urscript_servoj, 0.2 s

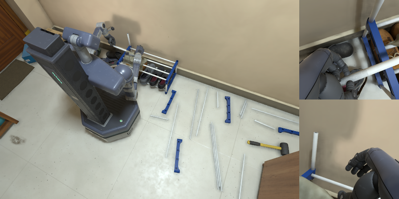R joints -25 14 6 88 12 -32 14, 581 27 344, 39 51 -77, 89 2 46, 44, tips 15 17 124, 21 76 125, 4 77 125, -12 77 121, -27 79 109. L joints 26 54 -18 43 30 -94 6, 569 302 296, -50 -39 -77, -81 -11 58, 2, tips 18 -35 106, 19 -59 107, 6 -45 63, -10 -43 55, -22 -42 51. Torso joints 41. Base. Camera -406 -697 1586, 40 26 -88, 46 -89 -5
servoj([-0.4360, 0.2469, 0.1067, 1.5278, 0.2040, -0.5594, 0.2519]) # right
rq_move(137) # right
set_thumb([0.015, 0.017, 0.124]) # right
set_index([0.021, 0.076, 0.125]) # right
set_middle([0.004, 0.077, 0.125]) # right
set_ring([-0.012, 0.077, 0.121]) # right
set_little([-0.027, 0.079, 0.109]) # right
servoj([0.4534, 0.9489, -0.3156, 0.7483, 0.5179, -1.6412, 0.1095]) # left
rq_move(249) # left
set_thumb([0.018, -0.035, 0.106]) # left
set_index([0.019, -0.059, 0.107]) # left
set_middle([0.006, -0.045, 0.063]) # left
set_ring([-0.010, -0.043, 0.055]) # left
set_little([-0.022, -0.042, 0.051]) # left
set_torso([0.041])
set_base([0.000, 0.000, 0.0000])

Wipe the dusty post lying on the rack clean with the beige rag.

set_index([0.021, 0.077, 0.125]) # right
set_little([-0.028, 0.078, 0.109]) # right
servoj([0.4297, 0.9204, -0.3167, 0.7877, 0.5130, -1.6433, 0.1447]) # left
rq_move(255) # left
set_thumb([0.020, -0.052, 0.096]) # left
set_index([0.022, -0.041, 0.094]) # left
set_ring([-0.011, -0.044, 0.055]) # left
